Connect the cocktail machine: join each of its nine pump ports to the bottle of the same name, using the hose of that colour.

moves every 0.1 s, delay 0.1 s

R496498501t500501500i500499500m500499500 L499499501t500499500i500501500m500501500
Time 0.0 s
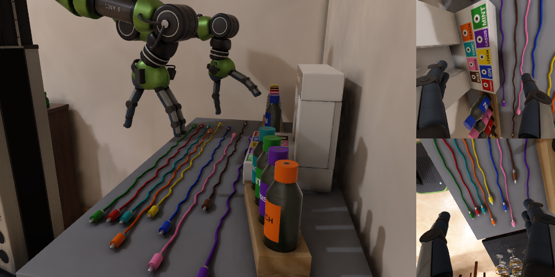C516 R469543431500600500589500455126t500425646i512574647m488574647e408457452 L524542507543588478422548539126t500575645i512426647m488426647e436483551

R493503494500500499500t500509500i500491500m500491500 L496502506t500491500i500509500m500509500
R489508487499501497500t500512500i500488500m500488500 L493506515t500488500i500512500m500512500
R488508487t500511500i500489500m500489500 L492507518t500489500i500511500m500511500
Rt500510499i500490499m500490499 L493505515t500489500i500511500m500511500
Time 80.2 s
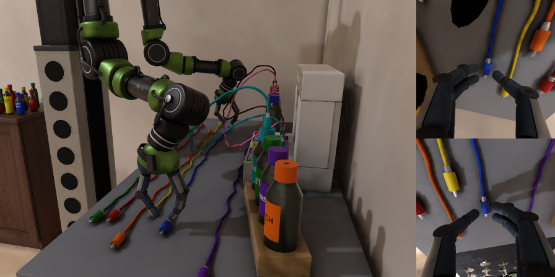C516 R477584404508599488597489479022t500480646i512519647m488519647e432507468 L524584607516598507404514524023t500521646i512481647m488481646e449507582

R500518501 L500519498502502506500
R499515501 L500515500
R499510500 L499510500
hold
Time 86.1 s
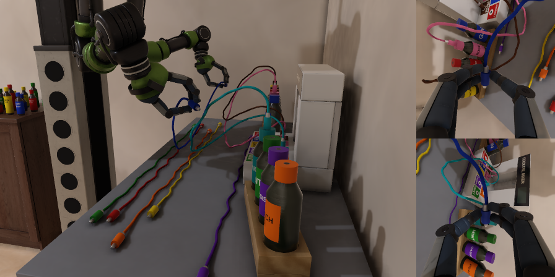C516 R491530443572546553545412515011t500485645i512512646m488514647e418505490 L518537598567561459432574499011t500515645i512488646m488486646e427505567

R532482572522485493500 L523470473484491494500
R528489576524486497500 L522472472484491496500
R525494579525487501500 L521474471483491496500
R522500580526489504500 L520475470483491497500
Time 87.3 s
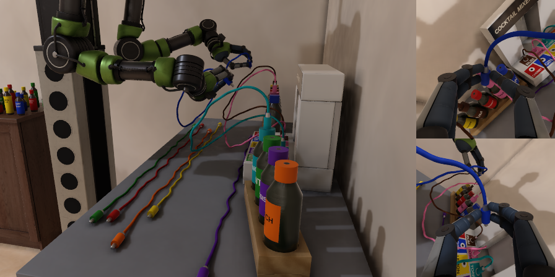C516 R515526509561491579545422456011t500485645i512512646m488514647e406504477 L540514571585529457449565443011t500515645i512488646m488486646e424505573

R525521520520519511500 L520495475481491499500
R526522513519520512500 L520499477481491499500
R527524508519520512500 L520503479482490499500
R527526504518521513500 L519506481482490499500
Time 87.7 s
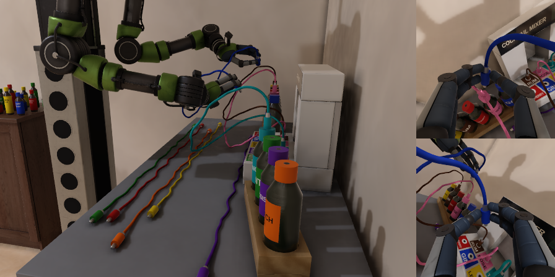C516 R522530516574483565543437435010t500485645i512512646m488513647e406505473 L546512564589521460455554429011t500515645i512488646m488486646e423505575

R527527501518521513500 L518509483482489500500
R526530500517520514500 L517513486482488500500
R526532499516520515500 L515517488483487501500
R525536499515519515500 L514522491484487501500
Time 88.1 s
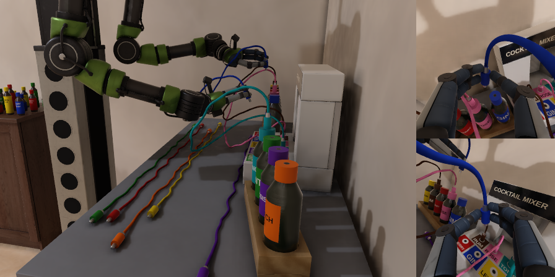C516 R532539516589483542532459415010t500485645i512512646m488513647e410505469 L553514557594513468465537414011t500515645i512488646m488486646e422505578

R524538499514519516500 L513525494484487502500t500490496i500506498m500509496
R522540499513518516500 L512528496485487503500
R520541500512517517500 L512529498486487503500
R518538500510515516500 L510528499488488503500
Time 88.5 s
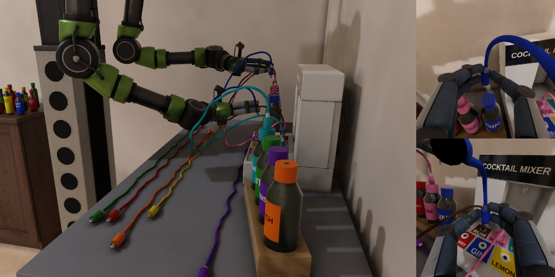C516 R540550516598493521519478404010t500485645i512512646m488513647e417507469 L558521555597510479478521405011t500515645i512488646m488486646e422505580

R515534500508513514500 L509526499490490503500
R511527500506510511500 L506521500492493503500t500489495i500509497m500509497
R508520500504507509500 L505516500494495502500
R504513500
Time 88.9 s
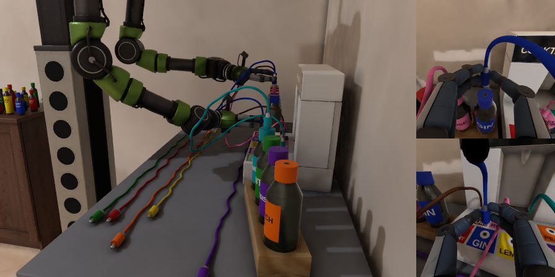C516 R546561515600506506507489401010t500485645i512512646m488513647e424507470 L562530555599511489488509401011t500515645i512488646m488486646e424505582

R502506500502502503500 L500505500498498501500
L499501500
hold
hold
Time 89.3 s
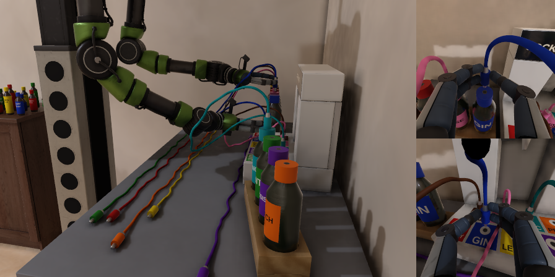C516 R547565515599511503504492400010t500485645i512512646m488513647e426507471 L562532555599512491491506401011t500514645i512488646m488486646e425505582

hold
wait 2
R499499500 L499498499
hold
hold
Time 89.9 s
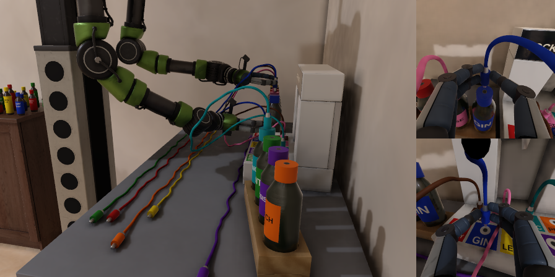C516 R547565515599511503504492400010t500485645i512512646m488513647e427507471 L562533555599512492491505401011t500514645i512488646m488486646e425505582

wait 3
L499499500
hold
hold
R500503500500500501500t500516492i500488495m500486494 L499503500501500501500t500484493i500513495m500513495
R500506500500500502500t500519491i500486494m500484493 L499507500501500502500t500482492i500515494m500515494
R500509500 L499510500m500516494
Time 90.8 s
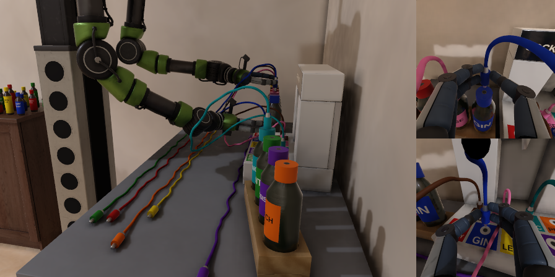C516 R547565515599511503504492400010t500485645i512512646m488513647e427507471 L562532555599512492491505401010t500514645i512488646m488486646e425505582

R499511500 L499511500
R499512500 L499512500
R499513500500501501500 L499512500
R499513500 L499513500
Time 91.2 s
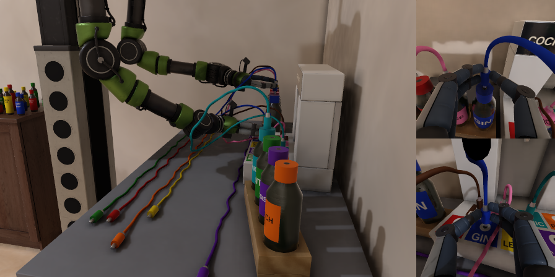C516 R547568515599513503504492400009t500486644i512512646m488513647e428507471 L562535555599514492491506401010t500514644i512488646m488486646e425506582

R499512500 L499512500
R499509499 L499509500
R499504499 L499505500
R499503499
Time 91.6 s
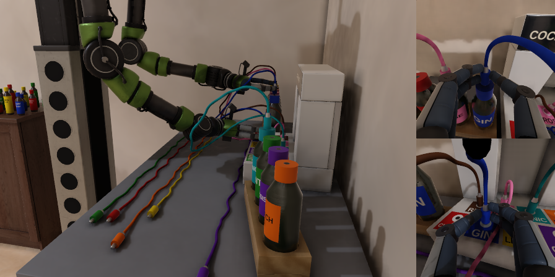C516 R547570515599513502503492400009t500486644i512512646m488513647e431507473 L562538555599513492491506401010t500514644i512488646m488486646e427506582

hold
hold
hold
R499513499t500526485i500479490m500477489 L499513500t500473485i500522489m500522489
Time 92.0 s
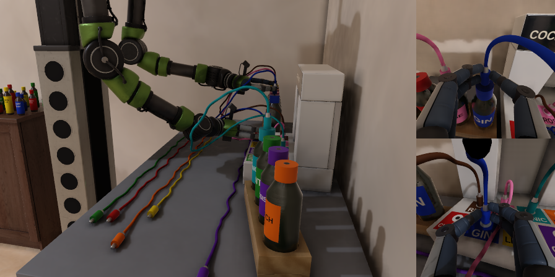C516 R547570515599513502503492400009t500486644i512512646m488513647e431507472 L562538555599513492491506401010t500514644i512488646m488486646e426506582

R499522499t500531481i500474487m500473486 L499521500t500469480i500526486m500527486
R499524499i500474486m500472485 L500523500t500469480
R499521498 L500522500i500527486
R499519498
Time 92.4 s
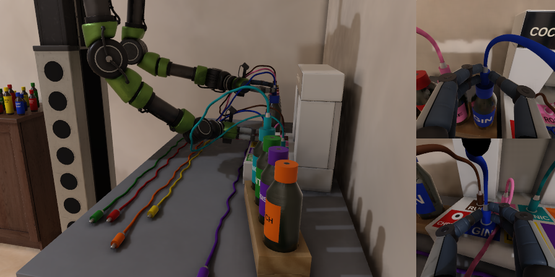C516 R547572516599511502503492400008t500487643i512512646m488514647e434507474 L562540555599511492491507401009t500512643i512488646m488486646e428506582

R499517498
R499511497500500504500 L499510501
R498504497 L499503501
R498500497 L499499501
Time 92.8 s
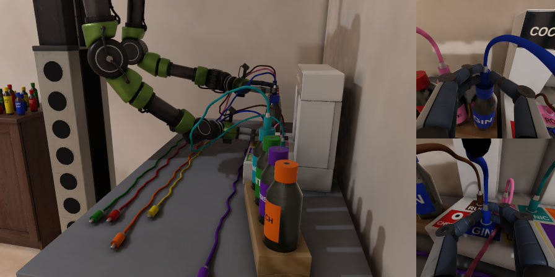C516 R547572516599511502503492400008t500487643i512512646m488514647e435507474 L562540555599511492491507401008t500512643i512488646m488486646e429506582

R498497498 L499496501
R498497498
L499496500
hold
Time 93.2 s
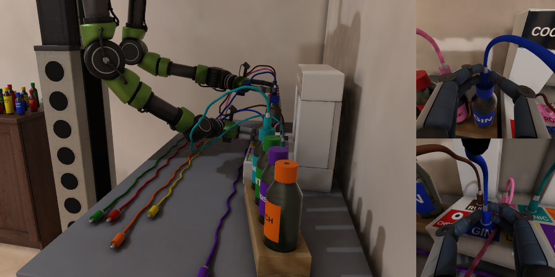C516 R547572516599513503504491400008t500487643i512512646m488514647e431508472 L563540555599514492491506401008t500512643i512488646m488486646e426506582

hold
L498497499500500500500
hold
hold
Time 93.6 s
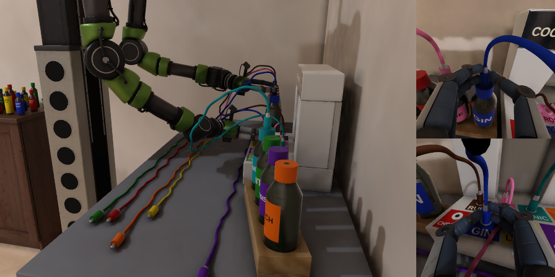C516 R547572516599514503504492400008t500487643i512512646m488513647e431507472 L563540556599514492491506401008t500512643i512488646m488486646e426506582

hold
R497498499i500474487m500472486 Lt500470482
R496497499t500522488i500481491m500479490 L498498500t500478488i500519490m500520490
R491496499t500506498i500496498m500494497 L497498500t500494498i500505497m500506497
R485494499500500501500t500494502i500506501m500504500 L494497501t500506502i500494500m500496500
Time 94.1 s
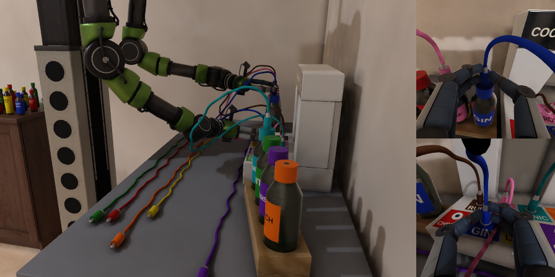C516 R547572515599514503504492400009t500487643i512512646m488513647e430507472 L563539555599515492491506401009t500513643i512488646m488486646e426506582

R477492499500499502500t500493502i500508501m500506500 L489496501t500508502i500493500m500495500
R471491499500498504500t500492502i500508501m500506500 L484494501500500501500t500508502i500493501
R469492499500498505500t500496501i500504500m500505500 L478495502501500503500t500505501i500496500
R469492499500497507500t500499500i500501500 L475494502501500504500t500501500i500499500m500499500
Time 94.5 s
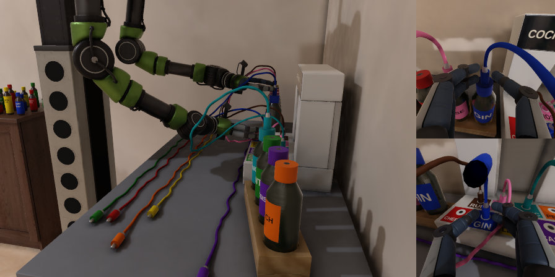C516 R541569515599516504505492400022t500480646i512519647m488519647e424507470 L559538556599515491491506401022t500520646i512481646m488481646e424505582

R470491499499497508500 L471493503501500506500
R471491498499497508500m500499500 L468492503501500507500
R471491498499497508500 L466490503502500509500
R472491498499497508500 L465490503503500510500
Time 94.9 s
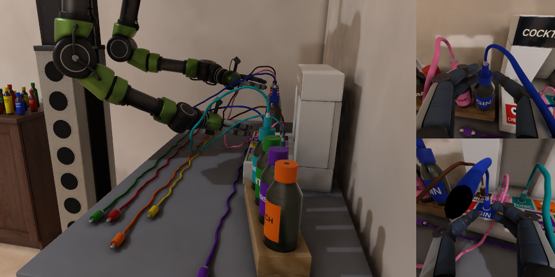C516 R532567515597524507509492401023t500480645i512519647m488521647e414506465 L551536557597521492490506401023t500521645i512481646m488481646e416503582

R472492498499497508500m500499500 L465490503504500510500
R473492498499497509500 L464490503504500511500
R472493498499496509500 L463490503505500512500
R471492499499496510500 L462490504505501512500
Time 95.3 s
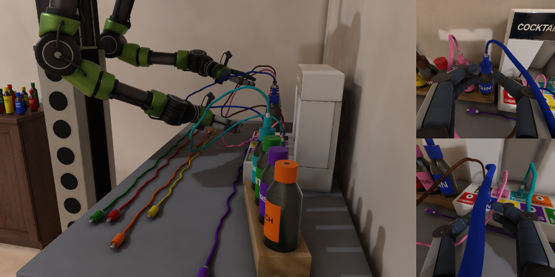C516 R523565515594533510513492401023t500480645i512519647m488519647e406504461 L540533557594532492489509401023t500521645i512481646m488481646e406500583

R469492499499496510500 L460490504506501513500
R466492499499496511500 L458490504507502513500
R463492498498495512500 L457490504508502514500
R460492498498495514500 L457490504509503514500
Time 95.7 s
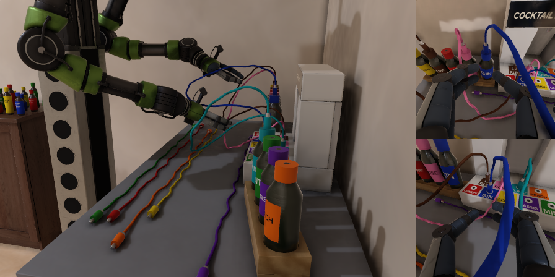C516 R514563514589543513518492402022t500480645i512519647m488519647e398501457 L528531558589545493486513402023t500521645i512481646m488481646e397495583

R460492498497495514500 L460491504509503513500
R462492498497495513500 L465493504509503511500
R468494498498495511500 L471495503507502509500
R474495498498496509500 L478496503506502507500
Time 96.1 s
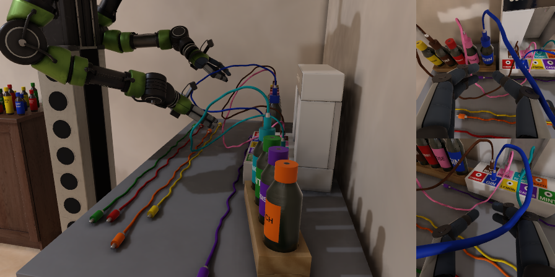C516 R503561514582554516524492403022t500480645i512519647m488519647e390497452 L517528559583556495481519404023t500521645i512481646m488481646e388489584

R483497499 L487497502
L493498501502501503500
hold
L500500500
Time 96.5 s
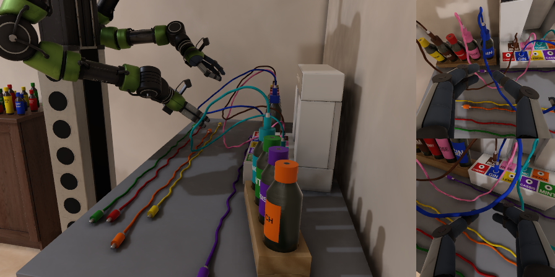C516 R496560514577561518528493404022t500480645i512519647m488519647e386494450 L511528560579561497478523405023t500521645i512481646m488481646e385487586

hold
hold
hold
hold
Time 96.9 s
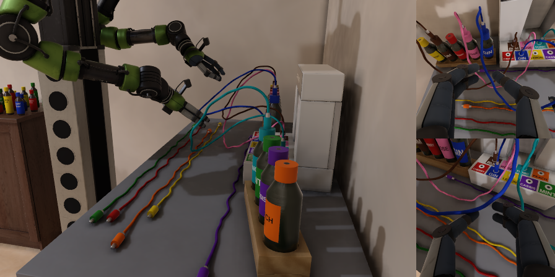C516 R496560514577561518528493404022t500480645i512519647m488519647e386494450 L511528560579562497478523405023t500521645i512481646m488481646e385487586

L501501500
R501501501
hold
hold
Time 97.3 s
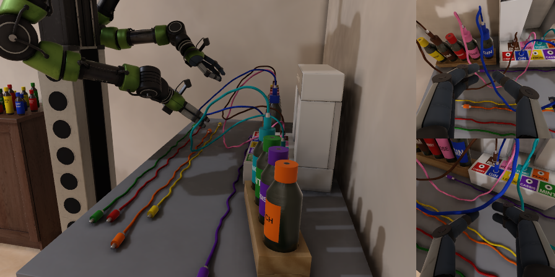C516 R496560514577561518528493404022t500480645i512519647m488519647e386494450 L511528560579562497478523405023t500521645i512481646m488481646e386487586

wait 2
R500502500 L500502500
R500507500e500507501 L500507500e500507500
R500512500e500513501 L500513500e500513500
R500514500e499515501 L501514500e500515500
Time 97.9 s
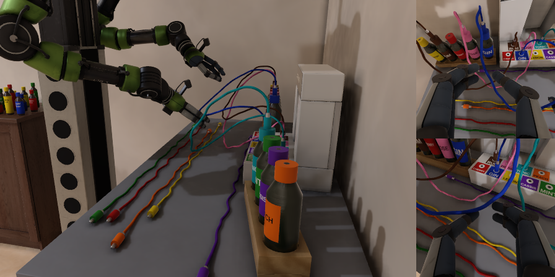C516 R496561514577561518528493404022t500480645i512519647m488519647e387495450 L511528560579561497478523405023t500521645i512481646m488481646e386488586

L501510500
hold
hold
hold
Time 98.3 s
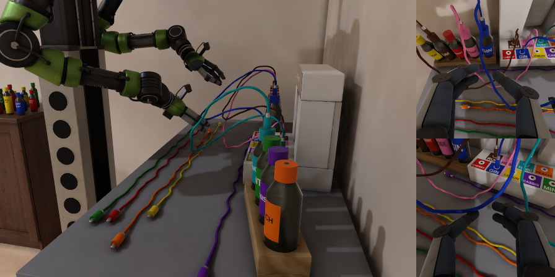C516 R496564514577561518528493404022t500480645i512519647m488519647e387498450 L512532560579562497478523405023t500521645i512481646m488481646e386491586

hold
R501500500
hold
hold
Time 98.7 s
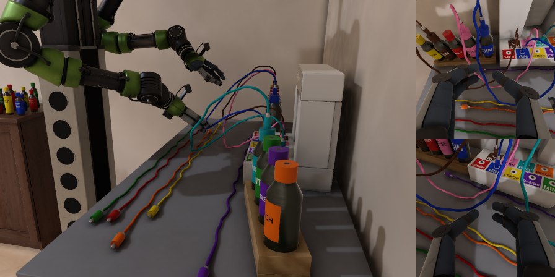C516 R496564514577561518528493404022t500480645i512519647m488519647e387498450 L512532560579562497478523405023t500521645i512481646m488481646e386491586

R500500500
hold
hold
hold
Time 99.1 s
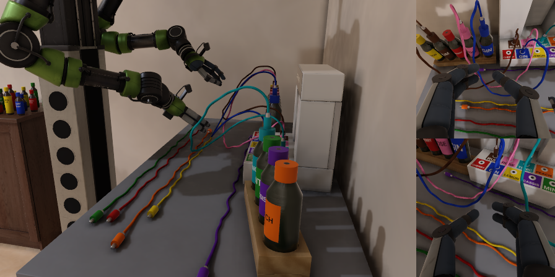C516 R496564514577561518528493404022t500480645i512519647m488519647e387498450 L512532560579562497478523405023t500521645i512481646m488481646e386491586

hold
hold
hold
hold
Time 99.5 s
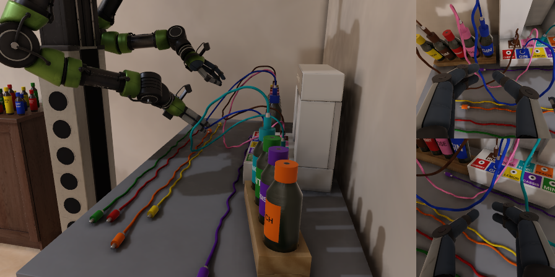C516 R496564514577561518528493404022t500480645i512519647m488519647e387498450 L512532560579562497478523405023t500521645i512481646m488481646e386491586

hold
hold
R498493491499502504500 L500499503503501500500
R497486482497503507500 L501498506506502501500
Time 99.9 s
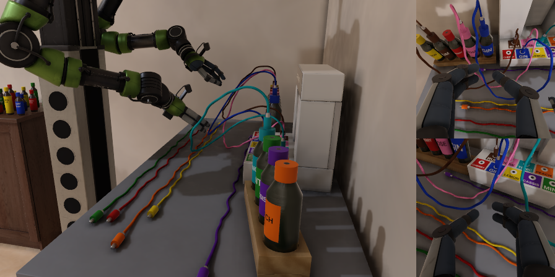C516 R496564514577561518528493404022t500480645i512519647m488519647e387498450 L512532560579562497478523405023t500521645i512481646m488481646e386491586

R494477470495505511500 L502497510510504501500
R493472463493507513500 L503497512513505502500
R491468456491509515500 L504497515514505502500
R491467452490510517500 L504498516515505503500
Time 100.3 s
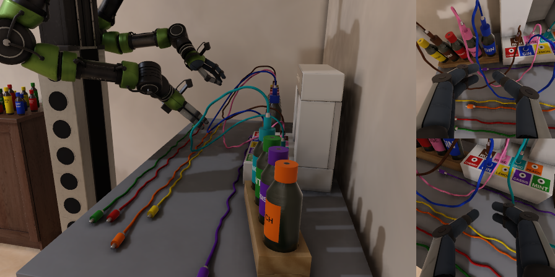C516 R495559507572568513525492404022t500480645i512519647m488519647e381496454 L512531562578562499475531408023t500521645i512481646m488481646e387492585

R490466449489511518500 L506498518516505504500
R490466447488512518500 L507498519516505505500
R490467445487514518500 L509499521516505505500
R491468444487515517500 L510499523515505506500
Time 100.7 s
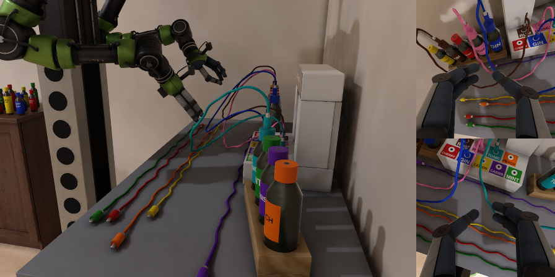C516 R491549492560580498517485403022t500480645i512519647m488519647e376495465 L513531567576565505468544416023t500521645i512481646m488481646e391495584

R492471442487516517500 L511499524515504507500
R493473441486516517500 L512499525515504508500
R495478439486516517500 L514500526514504509500
R498482437486517517500 L515501527513504510500
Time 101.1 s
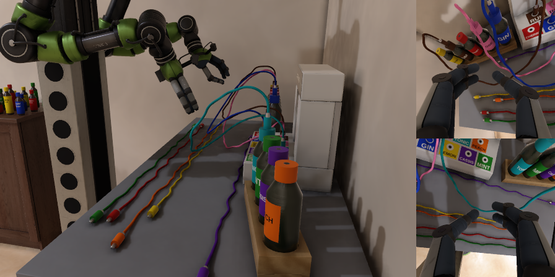C516 R488540474543588479506474404022t500480645i512519647m488519647e380498475 L516531575572568512461554425023t500521645i512481646m488481646e399500581

R500489434487516517500 L515501529512504511500
R502494432487516517500 L515502530512504511500
R502503430487513516500 L514503532511504511500
R501510430488511515500 L512506533511504510500
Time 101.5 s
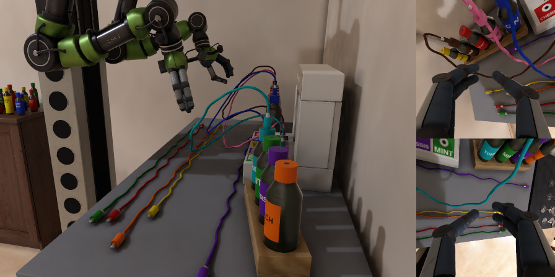C516 R487536457525590463496463407022t500480645i512519647m488519647e395504481 L520531582566573517453559434023t500521645i512481646m488481646e411505579

R498517434489505513500 L509509533510505508500
R493523438491500511500 L505512533509506507500
R488527446493495510500 L500515532508507506500
R483529452495490509500 L496518530507508506500
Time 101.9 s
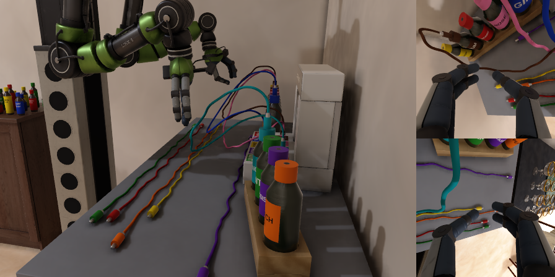C516 R487540433505586450494450414022t500480645i512519647m488519647e408508482 L524534593559577523443560444023t500521645i512481646m488481646e420508577

R481530461497486509500 L492522527507509506500
R479529467498483509500 L489525524506510507500
R478528472499482509500 L488528521506511508500
R478527475500481508500 L486530518505512509500
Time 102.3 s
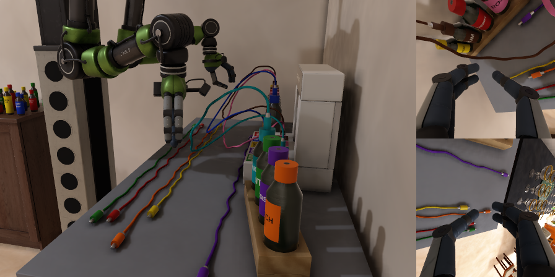C516 R481548420503585447509447416022t500480645i512519647m488519647e412509483 L523540602557579523434560454023t500521645i512481646m488481646e423509575

R479526477502480508500 L485531514505512510500
R480525479503479508500 L484532511504512510500
R481524480503479508500 L484531508504513511500
R481524481504478508500 L483531505504513511500
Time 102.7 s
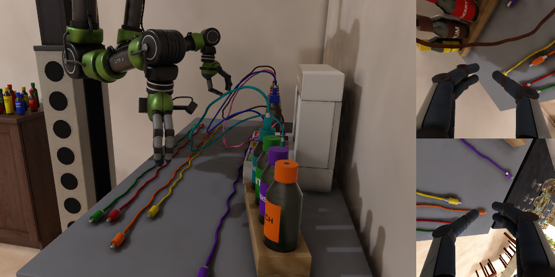C516 R475557412507586449531449420022t500480645i512519647m488519647e414509485 L518550607551583520424555467023t500521645i512481646m488481646e423509574

R482523481505478508500 L483530503503513511500
R482522482506478509500 L483530501503513511500
R483521482506477509500 L483529498502513511500
R482521482506477509500 L483528496502513511500
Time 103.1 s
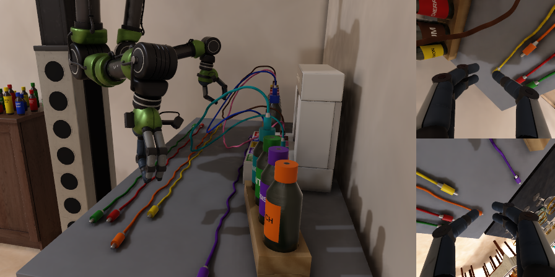C516 R470564406511589455553456427022t500480645i512519647m488519647e418510485 L513559608544588516414547480023t500521645i512481646m488481646e423509574

R483521482507477508500 L483526493502513511500
R483521482507477508500 L484526491502513511500
R482520482508476508500 L485525489501514511500
R482519482508476508500 L487525486501514510500
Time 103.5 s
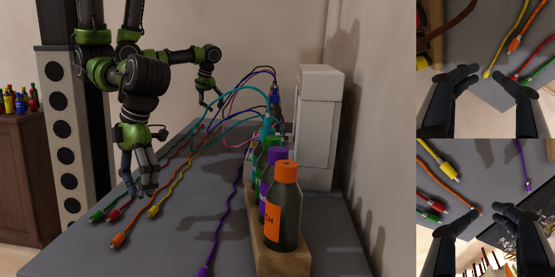C516 R465571401513593464573467440022t500480645i512519647m488519647e422510482 L508568606536593513407537493023t500521645i512481646m488481646e422509574

R482519483509476509500 L488524484500515508500
R484518484509477508500 L490523482500515507500
R485517485508478508500 L491521482500514506500
R486515487507480507500 L493518483500513505500
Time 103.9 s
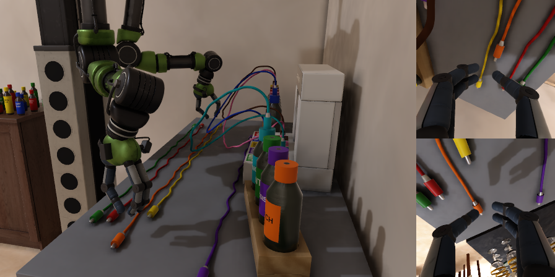C516 R460576396513596475587477456022t500480645i512519647m488519647e426511476 L505574602529595509404528506023t500521645i512481646m488481646e422509576

R488512490506484506500 L495515486500511503500
R491509493505488504500 L496511489500508502500
L497507493500505501500
R497502498502496501500
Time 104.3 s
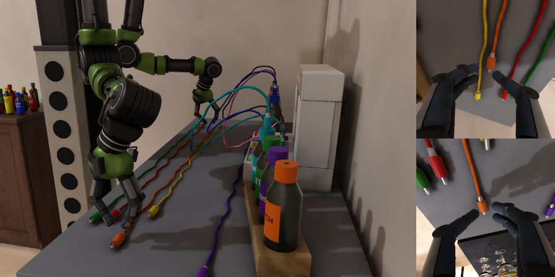C516 R456581392510598486596487474022t500480645i512519647m488519647e429511472 L503581597525597505405523520023t500521645i512481646m488481646e421509578

hold
R499500500
hold
hold
